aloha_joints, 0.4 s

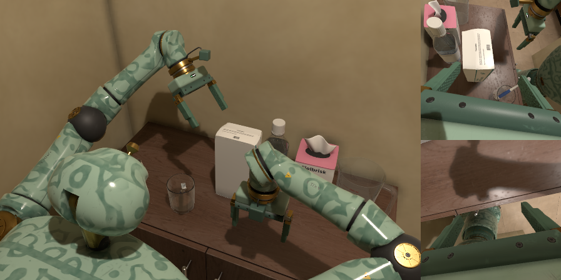R joints 133 53 -94 125 -107 115 -145, 436 -207 122, 0 0 -100, 0 -100 0, 110. L joints 122 6 -65 37 -105 128 -104, 621 3 277, -23 -65 -72, -96 28 6, 110. Torso joints 156. Camera -111 -337 835, 71 33 -63, 41 -91 -2
[2.135, 0.105, -1.126, 0.646, -1.831, 2.230, -1.809, 1.00, 2.323, 0.921, -1.645, 2.190, -1.872, 2.013, -2.539, 1.00, 0.156]

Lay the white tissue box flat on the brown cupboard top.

[2.154, -0.003, -1.130, 0.696, -1.926, 2.024, -1.468, 1.00, 2.323, 0.919, -1.645, 2.189, -1.871, 2.013, -2.539, 1.00, 0.156]
